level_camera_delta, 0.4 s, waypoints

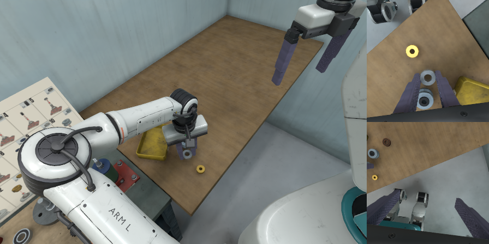R 290 342 428, 0 100 0, 95 0 32, 128. L -21 621 354, 0 100 0, -94 0 -33, 35. Base. Camera 658, -4 78 63, 100 6 0

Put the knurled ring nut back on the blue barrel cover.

R500500500 L481412494500453500466 B500500500
